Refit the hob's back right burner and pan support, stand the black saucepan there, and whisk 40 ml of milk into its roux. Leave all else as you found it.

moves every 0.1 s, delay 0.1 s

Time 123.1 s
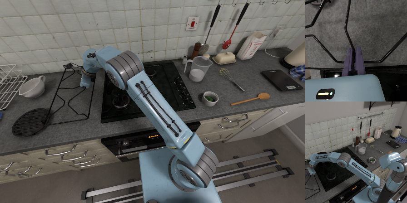C552 R397617378440577481475504597005e482555330

R530453506495498504500
R544461510497499503500
R555472514497499502500
R563483516
R565494518
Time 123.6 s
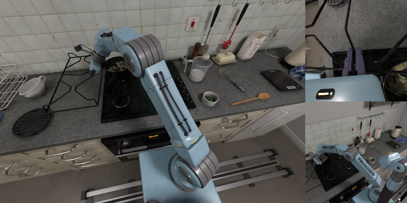C552 R422600383438574475472509596005e499543331

R567499518
R567499519
R567499519
R567499519
R566500518
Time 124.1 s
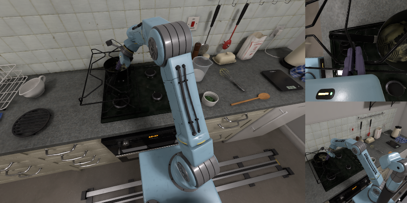C552 R457599393438574475472509596005e516537334

R567500519
R567499518
R566500518
R566501519
R564503518
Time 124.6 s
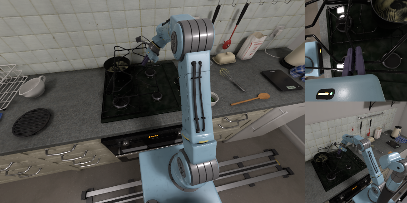C552 R493600403438574475472509596005e532538339

R559514516
R551526514
R534540510
R518547505
R506548501
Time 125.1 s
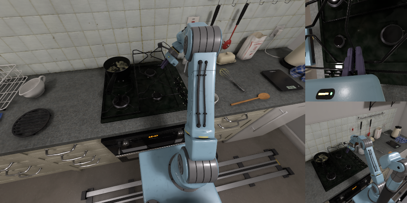C552 R516616410438574475472509596005e541546348

R500545500
R497533499
R498522499
R499510499
hold
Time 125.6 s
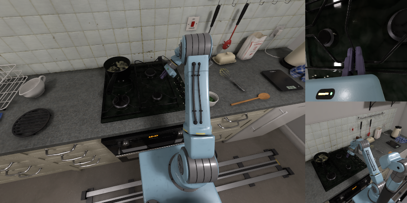C552 R515633410438574475473509596005e539552354

hold
hold
R502505500499499502500
R503511500498499503500
R503514500
R502512499499500502500
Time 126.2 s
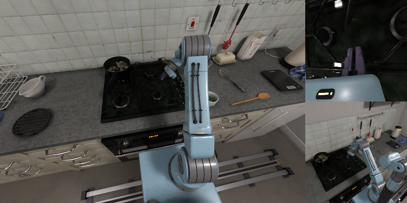C552 R516637410437573473471510595005e540555356

R501510499
R501508500499500500519
R500504499
hold
hold
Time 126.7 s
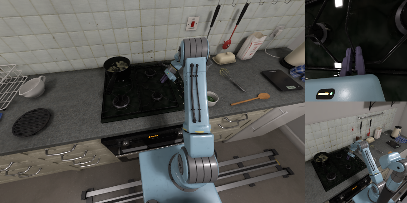C552 R516641410437573473471511595019e540557357

hold
hold
R500500500
R500500502
R499501503
R499501503
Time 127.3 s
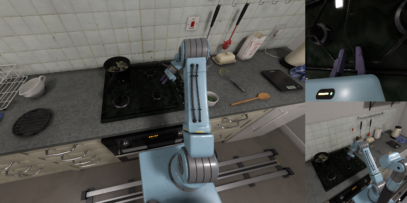C552 R516641410437573473471511595025e540558358

hold
hold
hold
R505492502
R510484504
R514475506501502501500
